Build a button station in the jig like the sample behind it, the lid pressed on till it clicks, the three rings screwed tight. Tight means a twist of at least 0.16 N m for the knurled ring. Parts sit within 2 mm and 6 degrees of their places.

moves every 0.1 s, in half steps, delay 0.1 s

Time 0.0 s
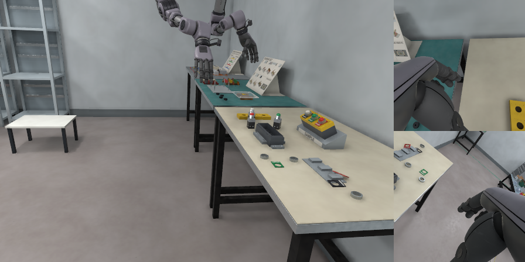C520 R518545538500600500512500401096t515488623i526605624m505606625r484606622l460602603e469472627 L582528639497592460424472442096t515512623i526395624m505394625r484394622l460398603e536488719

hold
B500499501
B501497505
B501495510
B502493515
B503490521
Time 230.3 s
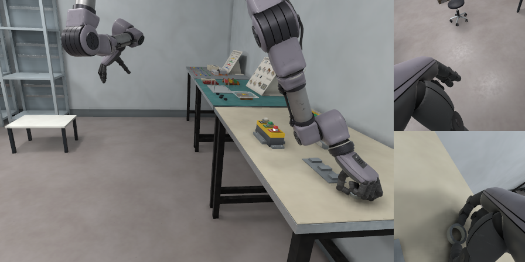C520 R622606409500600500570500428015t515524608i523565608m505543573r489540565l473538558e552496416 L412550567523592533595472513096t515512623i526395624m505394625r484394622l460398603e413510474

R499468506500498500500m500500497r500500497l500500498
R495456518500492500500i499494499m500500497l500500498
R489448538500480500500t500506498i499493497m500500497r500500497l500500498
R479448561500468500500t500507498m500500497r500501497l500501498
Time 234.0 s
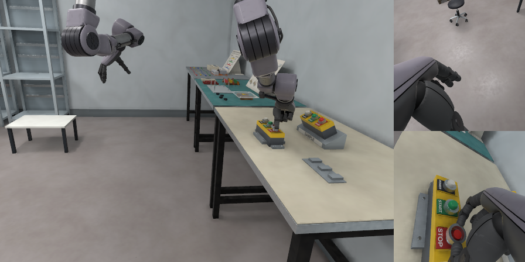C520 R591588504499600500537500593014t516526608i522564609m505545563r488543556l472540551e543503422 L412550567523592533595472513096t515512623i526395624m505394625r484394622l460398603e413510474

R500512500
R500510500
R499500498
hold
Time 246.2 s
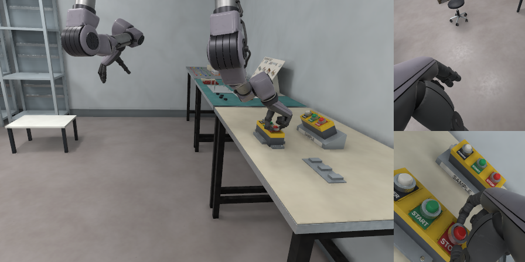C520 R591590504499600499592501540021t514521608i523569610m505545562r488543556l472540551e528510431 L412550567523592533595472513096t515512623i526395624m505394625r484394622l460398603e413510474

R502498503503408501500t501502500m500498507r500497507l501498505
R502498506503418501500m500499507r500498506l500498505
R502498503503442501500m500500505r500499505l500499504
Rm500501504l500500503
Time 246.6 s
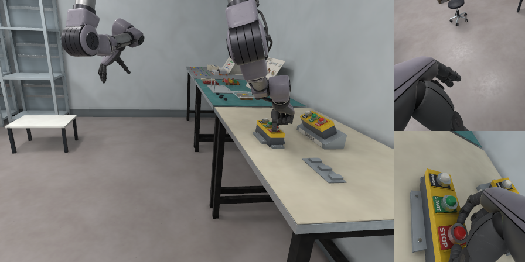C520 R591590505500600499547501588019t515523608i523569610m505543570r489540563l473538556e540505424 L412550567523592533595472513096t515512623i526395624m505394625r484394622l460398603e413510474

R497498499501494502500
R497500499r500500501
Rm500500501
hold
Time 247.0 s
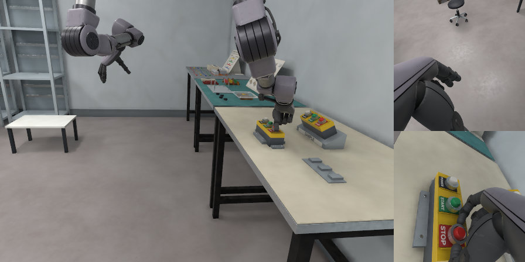C520 R591590505500600500537500593018t515523608i523569610m505544574r489540566l473538559e543504423 L412550567523592533595472513096t515512623i526395624m505394625r484394622l460398603e413510474

hold
R500500500500502500500t500502500i500497499
R500500500500506500500t500506500i499494499
R500500500500514500500t500509500
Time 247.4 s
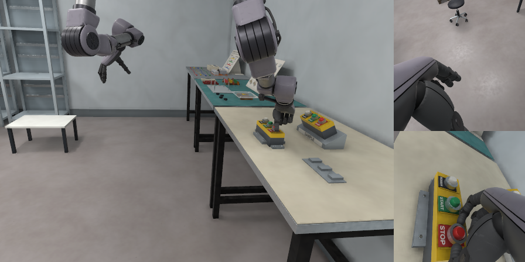C520 R591590505499600500539500592015t515525608i523567609m505544574r489540566l473538559e543504423 L412550567523592533595472513096t515512623i526395624m505394625r484394622l460398603e413510474

R500500500500526500500t500502500i500500501
R499502498499542498500t501500499i500498499m500500499r500500499
R497502499499554498500t502503498i500494497m500500497r500500497l500500498
R496502498500570500500t502506497i500491495
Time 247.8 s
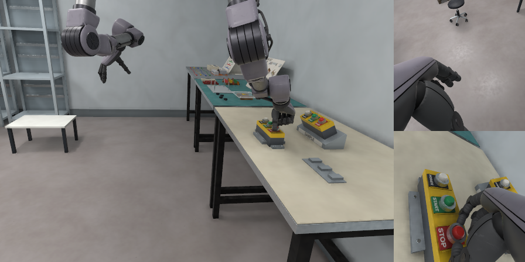C520 R591590504500600500559501581014t515526608i523566610m505544574r489540566l473538559e538506424 L412550567523592533595472513096t515512623i526395624m505394625r484394622l460398603e413510474

R498500497500582500500i499493497m500500497r500500497l500500497
R497500499499588498500t501508497i499492497m500500497r500500497
R497500499499588498500t501508498m500500497l500500498
R497500499499590498500m500500497r500500497l500500498
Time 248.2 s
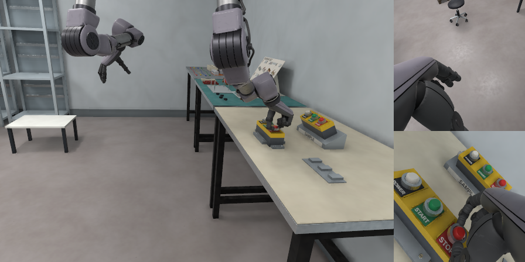C520 R591590504499600500594501534013t515527608i523565609m505544570r489540561l473538556e528510430 L412550567523592533595472513096t515512623i526395624m505394625r484394622l460398603e413510474

R497500499499590498500m500500497r500501497l500500498
R496500500497586499500
R496500500498588501500m500500497r500501497l500501498
R497500502498588501500
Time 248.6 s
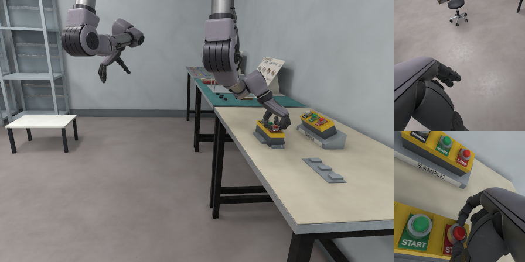C520 R590590503500600501593501462013t514527608i523565609m505544566r488541558l473538554e524515448 L412550567523592533595472513096t515512623i526395624m505394625r484394622l460398603e413510474

R497500502498590501500
R497500502498590501500m500501498r500501499l500501498
R497500502498582501500
R498498501497552502500
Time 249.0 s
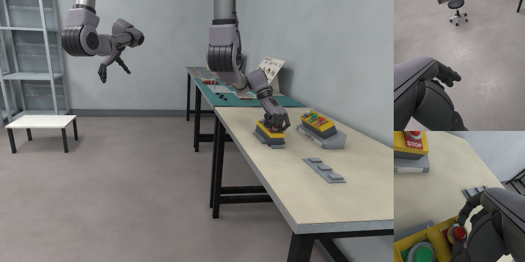C520 R589590504500600502557501418013t514527608i523565609m505544564r488542556l472539552e527516459 L412550567523592533595472513096t515512623i526395624m505394625r484394622l460398603e413510474

hold
R500500500498504501500t503507498i499493497r500501500l500501500
Rt503504499i500496499
Rt503503499
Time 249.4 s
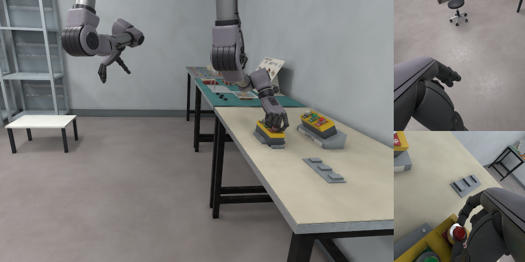C520 R589590504500600500544500410013t514526608i523565609m505545563r488543556l472540551e531516465 L412550567523592533595472513096t515512623i526395624m505394625r484394622l460398603e413510474

Rt502503499m500500501r500499501l500500501
R500500500500496500500t501502499i500498499r500500501
R500500500500488500500t499500500i500500499m500500499r500500499l500500499
R502500499500460500500m500500499r500501499l500500499
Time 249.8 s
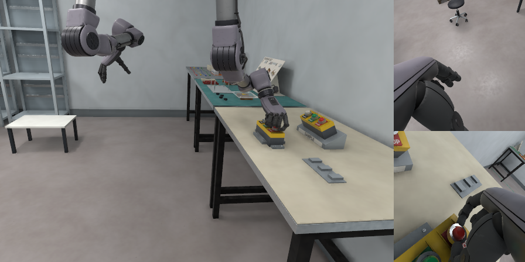C520 R589590504500600500546500411014t515526608i523565610m505545564r488543557l472540552e531516465 L412550567523592533595472513096t515512623i526395624m505394625r484394622l460398603e413510474

R503500498500418500500t499499500i500501500
R502502496500392500500t500499500
R502502496500382500500t500498500i500501500
R506500498502378499500t500497500i500502500
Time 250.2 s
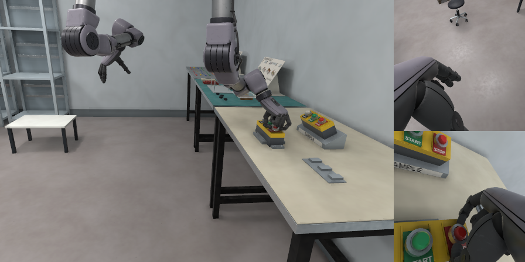C520 R590590504499600499594500465016t515524608i523567610m505545563r488543556l472540551e524515448 L412550567523592533595472513096t515512623i526395624m505394625r484394622l460398603e413510474

R506498501503380501500
R504498502503382501500
R504498502503386501500t500501500i500501500m500499505r500498504l500498504
R503498501503396501500t501501500m500498507r500497506l500499504
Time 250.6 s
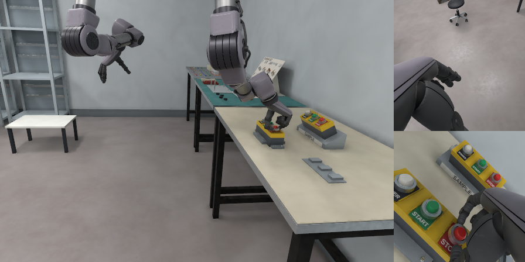C520 R591590504499600499588501548020t515522608i523569610m505544564r488543556l472540551e529510430 L412550567523592533595472513096t515512623i526395624m505394625r484394622l460398603e413510474

R502498503503404501500m500499509r500498507l500499505
R502498503503414501500m500500506r500499506l500499505
R502498503503430501500m500501504
R502498503503460501500m500500502r500500503l500499503
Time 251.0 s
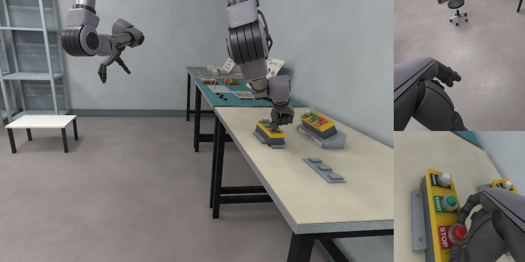C520 R591590505500600499547501588019t515523608i523569610m505543572r489540564l473538557e538506424 L412550567523592533595472513096t515512623i526395624m505394625r484394622l460398603e413510474

hold
R498500501m500500501r500500501
hold
Rt500503500i500497500
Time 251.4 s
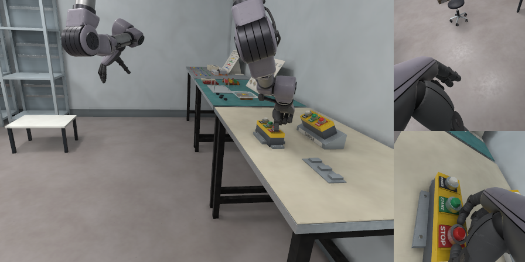C520 R591590505500600500537500593019t515523608i523569610m505543574r489540566l473538559e543504423 L412550567523592533595472513096t515512623i526395624m505394625r484394622l460398603e413510474

R499500498498502501500t500506500i500495500
R499500498498508501500t500509500i500495500
R499500498500518500500t500504500
R499500498500530500500t501499499i500497498
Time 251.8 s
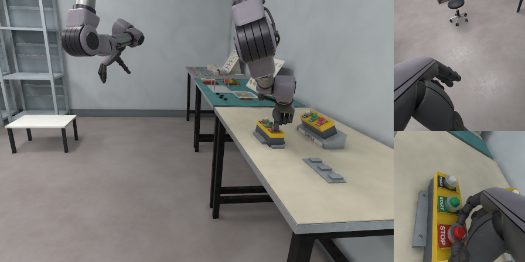C520 R591590504500600499543501590013t515527609i523567611m505544574r489540566l473538559e541504423 L412550567523592533595472513096t515512623i526395624m505394625r484394622l460398603e413510474

R499502498500546500500t501502497i499493496m500500497r500500497l500500498
R499502498500560500500t501506497i499491496
R498500497500576500500i499493497m500500497r500500497l500500497
R498500497500586500500t501508498i499492497m500500497r500500497
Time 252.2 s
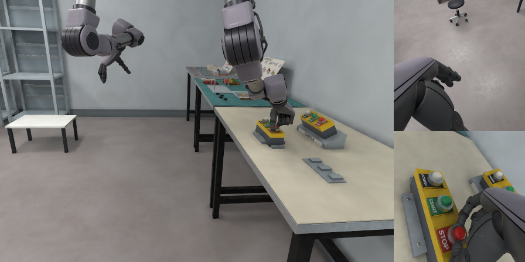C520 R591590504499600500571501570013t515526608i523565609m505544572r489540563l473538557e535507425 L412550567523592533595472513096t515512623i526395624m505394625r484394622l460398603e413510474

R496500498499588498500t502508498m500500497l500500498
R496500498499588498500m500500497r500500497l500500498
R496500498499588498500m500500497r500501497l500500498
R497500499499588498500
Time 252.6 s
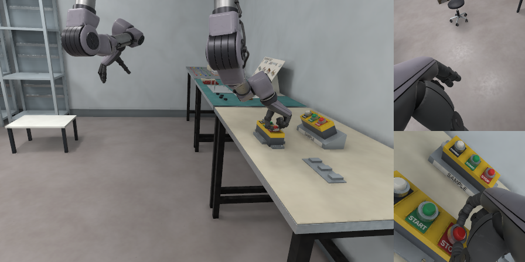C520 R590590503499600501600501505013t515526608i523565609m505544568r488541559l473538554e524513437 L412550567523592533595472513096t515512623i526395624m505394625r484394622l460398603e413510474

R496500500497588499500t502508497m500500497r500501497l500501498
R496500500498588501500
R496500500498588501500m500500497r500501498l500501498
R497500502498588501500
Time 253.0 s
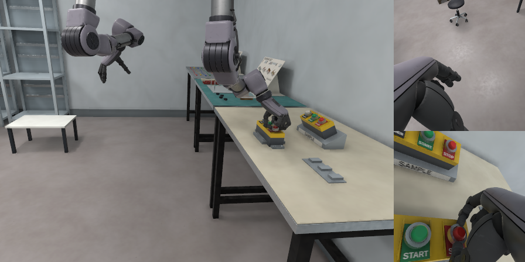C520 R589590503500600502587501450013t515527608i523565609m505544565r488542557l473538553e524516449 L412550567523592533595472513096t515512623i526395624m505394625r484394622l460398603e413510474

R497500502498588501500
R497500502498576501500i499491496m500501499l500501499
R498500501498542501500
hold
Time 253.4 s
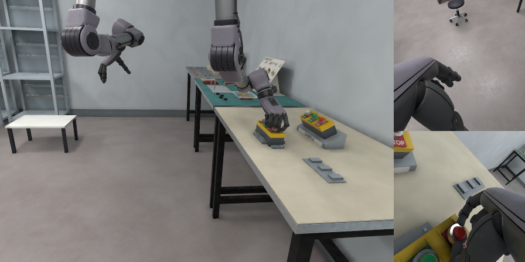C520 R589590504501600501545501411013t515527608i523565609m505545563r488542556l472539551e530516464 L412550567523592533595472513096t515512623i526395624m505394625r484394622l460398603e413510474

hold
hold
R500500500498492501500t501505499i499495498
R502500499498478501500t500501500i500499500
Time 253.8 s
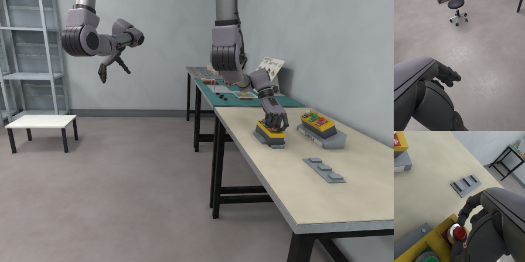C520 R589590504500600501546500411013t515526608i523565610m505545563r488542556l472540551e530516464 L412550567523592533595472513096t515512623i526395624m505394625r484394622l460398603e413510474

R502500499501440502500t500499500i500501500
R503500498503402501500
R503502493500382500500t500499500i500501500
R505500497502380499500t500499500
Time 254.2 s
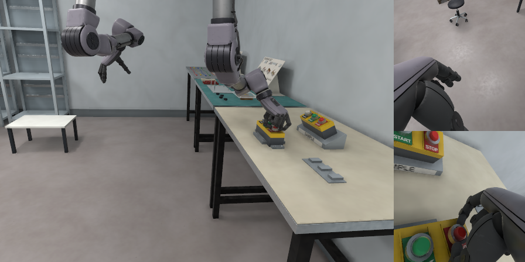C520 R589590504499600501584501445016t515525608i523567610m505545563r488542556l472540551e526516455 L412550567523592533595472513096t515512623i526395624m505394625r484394622l460398603e413510474

R506498501502380499500t499497500i500503500
R504498500502380499500t499497499
R504500502503386501500t500497499
R504498502503390501500t501500500m500499505r500499504l500499503
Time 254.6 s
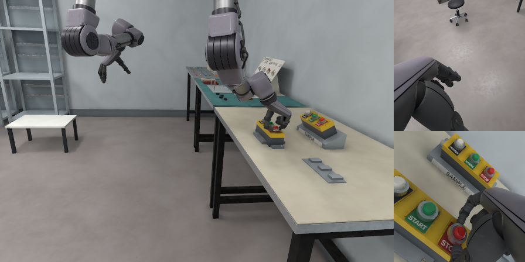C520 R590590503499600499592502540020t514522608i523569610m505545563r488542556l472540551e528510431 L412550567523592533595472513096t515512623i526395624m505394625r484394622l460398603e413510474

R502498503503400501500m500498507r500498506l500499504
R502498503503410501500m500499509r500497507l500499505
R503498505503418501500m500500506r500499505l500499505
R502496503503446501500t500501500m500501504r500500504l500499504
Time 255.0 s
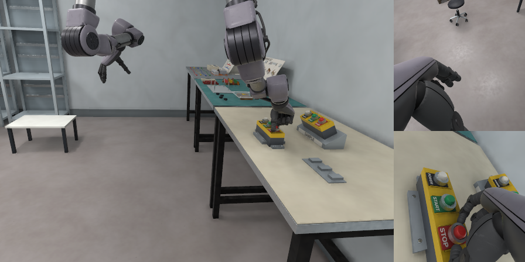C520 R591590504500600499546501589019t515522608i523570610m505543572r489540563l473538556e540505423 L412550567523592533595472513096t515512623i526395624m505394625r484394622l460398603e413510474

R499498503503478501500m500500502l500499503
R497500499501494502500
Rm500500501r500500501
hold
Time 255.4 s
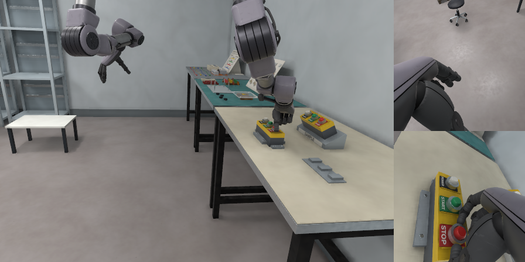C520 R591590504500600500537500593018t515523608i523570610m505543574r489540566l473537559e543504422 L412550567523592533595472513096t515512623i526395624m505394625r484394622l460398603e413510474

Ri500499500
R501500502500502500500t500504500i499495500
R501500502500504500500t500507500
R501500502500512500500t500510500i499495500
R500500500500524500500t501499500i500498499
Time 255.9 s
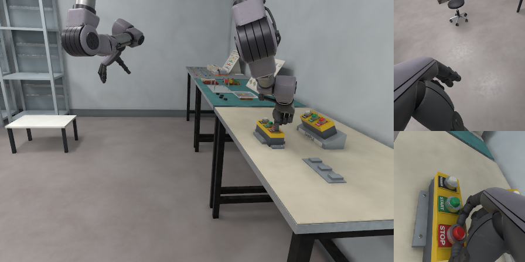C520 R591590505500600500539500592014t515526609i523566610m505544574r489540566l473537559e542504423 L412550567523592533595472513096t515512623i526395624m505394625r484394622l460398603e413510474

R499502498500538500500t501501498i500495497m500500498r500500498l500501499
R499502498500552500500t502504497i500492495m500500497r500500497l500500497
R499502498500568500500t501507497m500500497
R498500497500582500500t501509498i499492497m500500497r500500497l500500498
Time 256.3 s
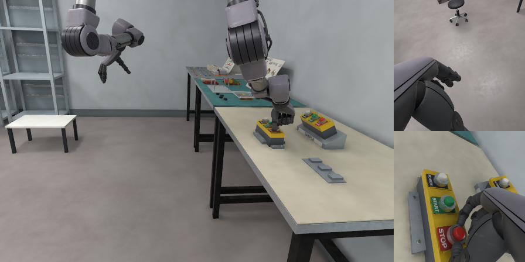C520 R591590504499600500561501579014t515526608i523565609m505544572r489540564l473538558e536506424 L412550567523592533595472513096t515512623i526395624m505394625r484394622l460398603e413510474

R496500498499588498500m500500497r500500497l500500498
R497500499501588497500t502508498m500500497l500500498
R497502499499588498500m500500497r500500497l500500498
R497502499499588498500
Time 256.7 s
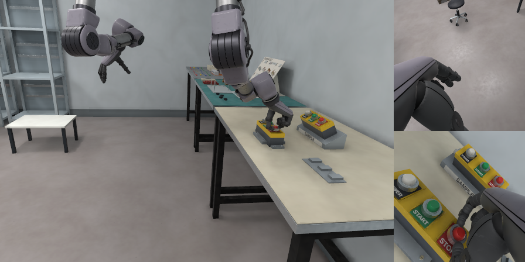C520 R591590504499600501596501529013t514526608i523565609m505544569r489540561l473538555e527511432 L412550567523592533595472513096t515512623i526395624m505394625r484394622l460398603e413510474

R496500500499588498500m500500497r500501497l500501498
R496500500498588501500
R497500502498588501500m500500497r500501498l500501498
R497500502498588501500
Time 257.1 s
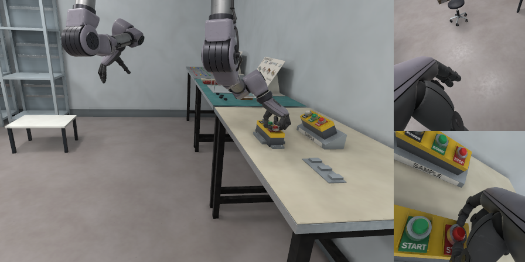C520 R590590504500600502591501458013t514526608i523565609m505544565r488541558l473538553e524516451 L412550567523592533595472513096t515512623i526395624m505394625r484394622l460398603e413510474

R497500502498590501500
R498500504498586501500m500501499r500501499l500501499
R499500503497560502500
R500500500497524502500
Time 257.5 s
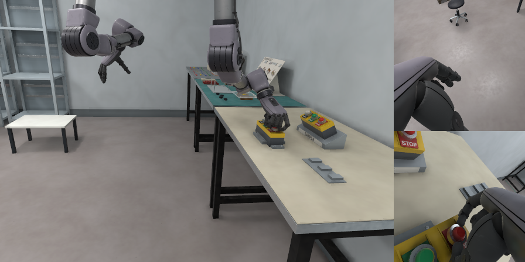C520 R589590504501600502549501413013t514526608i523565609m505544563r488542556l472539551e530516464 L412550567523592533595472513096t515512623i526395624m505394625r484394622l460398603e413510474

hold
hold
R500500500500492500500i499493498l500501500
R502500499500478500500t501503499i500497499
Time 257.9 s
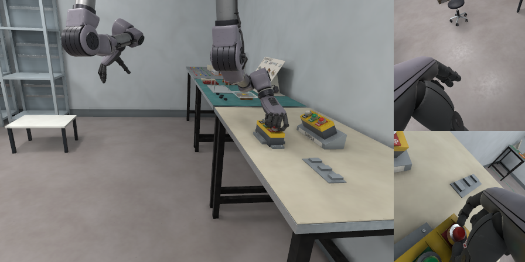C520 R589590504500600501545500411013t514526608i523565609m505545563r488542556l472540551e530516464 L412550567523592533595472513096t515512623i526395624m505394625r484394622l460398603e413510474

R502502499500440500500t500499500i500500499l500499500
R504502500500402500500i500501500l500499500
R502502496500382500500t500499500
R505500497500380500500t500499500i500501500
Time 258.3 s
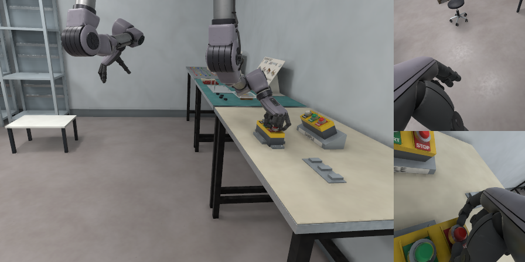C520 R590590504500600500577500436015t515525608i523566609m505545563r488542556l472539551e526516456 L412550567523592533595472513096t515512623i526395624m505394625r484394622l460398603e413510474

R506500498502378499500t499497500i500502500
R506500501503380501500t499497500i500503500
R503498501503384501500t499497500i500502500
R504496502503390501500t501500500i500502500m500499503r500499503l500499502
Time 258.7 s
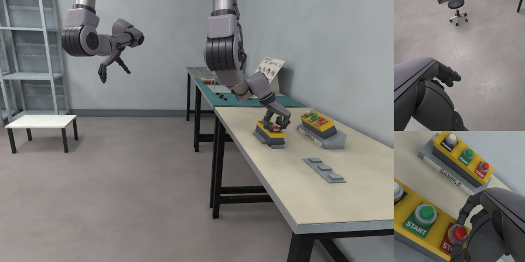C520 R591591504499600499596501530020t514522608i523569610m505545563r488542556l472539551e528511431 L412550567523592533595472513096t515512623i526395624m505394625r484394622l460398603e413510474

R504498502503400501500t501501500m500499507r500499505l500499504
R502498503503410501500m500498507r500499505l501498505
R502498506503418501500t501501500m500500506r500499506l500499505
R502498503503444501500m500500505r500499505l500500504
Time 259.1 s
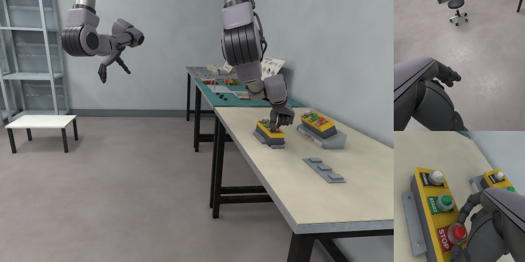C520 R591590504500600499553501585019t515522608i523570610m505543570r488541561l473538556e540505424 L412550567523592533595472513096t515512623i526395624m505394625r484394622l460398603e413510474

R501498502503476501500r500499504l500500503
R497500499501494502500
hold
Ri500499500m500500501
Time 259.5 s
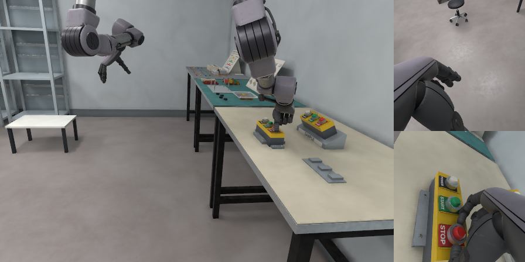C520 R591590505500600500537500593019t515523608i523570610m505543574r489540566l473537559e543504423 L412550567523592533595472513096t515512623i526395624m505394625r484394622l460398603e413510474

R500500500501502502500t500504500i499495500
R500500500500504500500t500508500i499492500
R500500500500512500500t500510500i499495500
R500500500500524500500t500499500i500499499
